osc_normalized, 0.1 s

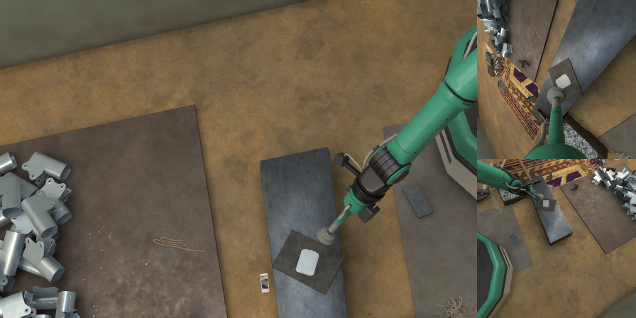R 637 229 217, 54 22 -81, -70 -42 -58, 40. Camera 714 606 1598, 6 -41 -91, -98 16 -14

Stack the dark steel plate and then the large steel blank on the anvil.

done
